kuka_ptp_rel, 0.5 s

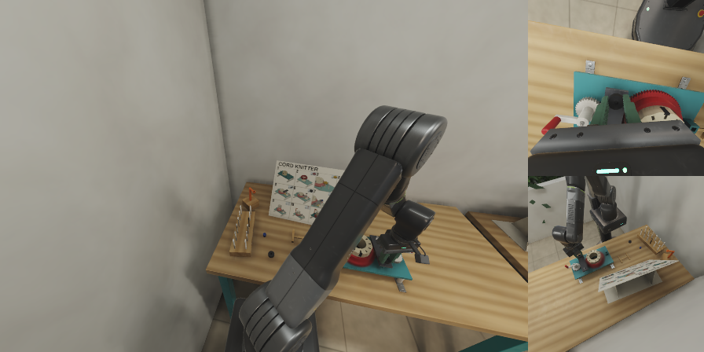R joints 48 42 90 -1 47 123, 332 -407 929, -1 0 -100, -16 99 0, 25. Torso joints 502. Base. Camera -81 6 1562, 82 8 -57, 10 -100 0

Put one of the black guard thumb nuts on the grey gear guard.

PTP_REL {A1 0.24, A2 -0.02, A3 -0.07, A4 0.75, A5 0.02, A6 24.38}
GRIP(0.9)
